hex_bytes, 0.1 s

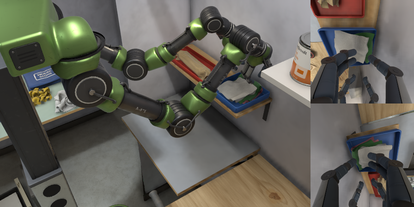R 340 678 939, 9 97 23, -92 17 -35, 26, tips 0 -22 146, 12 21 147, -12 21 146. L 294 678 1035, 26 96 -11, 88 -19 44, 26, tips 0 22 146, 12 -22 147, -12 -21 147. Base. Camera 1997, -4 64 77, 100 7 0

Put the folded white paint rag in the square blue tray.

8128247B78117F3800CAE8008008008008008008008008008187DE7B27F17EE800CA6800800800800800800800800800800800800
